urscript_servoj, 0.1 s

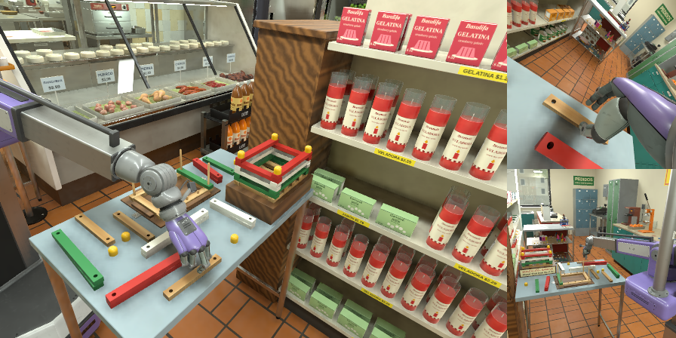R joints 0 82 268 -14 -47 24, 903 -17 57, 1 0 -100, 95 -30 0, 34, tips 16 23 122, 24 72 123, 7 72 123, -8 31 78, -18 32 71. Torso joints 704. Base. Camera 1197 -479 656, -29 81 -50, 92 39 9
servoj([-0.0014, 1.4280, 0.268, -0.2493, -0.8145, 0.4239])
rq_move(162)
set_thumb([0.016, 0.023, 0.122])
set_index([0.024, 0.072, 0.123])
set_middle([0.007, 0.072, 0.123])
set_ring([-0.008, 0.031, 0.078])
set_little([-0.018, 0.032, 0.071])
set_torso([0.704])
set_base([0.000, 0.000, 0.0000])

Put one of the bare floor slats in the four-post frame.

servoj([-0.0024, 1.3952, 0.274, -0.2652, -0.7884, 0.4370])
set_thumb([0.016, 0.022, 0.122])
set_index([0.024, 0.071, 0.123])
set_middle([0.007, 0.073, 0.123])
set_ring([-0.008, 0.031, 0.077])
set_base([0.000, 0.000, -0.0001])
